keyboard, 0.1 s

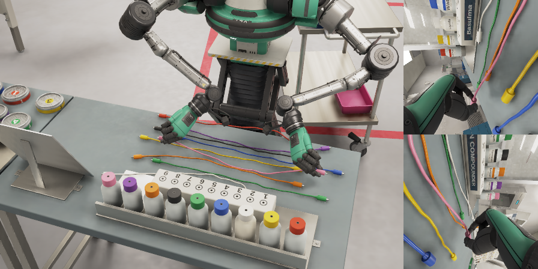R -155 1015 1203, -73 64 24, -30 1 -95, 2, tips 15 34 124, 16 59 125, 6 44 67, -10 40 59, -21 39 54. L 318 1015 1033, 71 64 -28, 37 0 93, 3, tips 15 -33 124, 16 -58 126, 6 -44 67, -10 -40 59, -21 -40 53. Base. Camera 1072, -2 64 77, 100 3 0

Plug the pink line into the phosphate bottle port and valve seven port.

R> x2 middle 0 0 -1 ring 0 1 -1 L> x3 ring 0 -1 -1
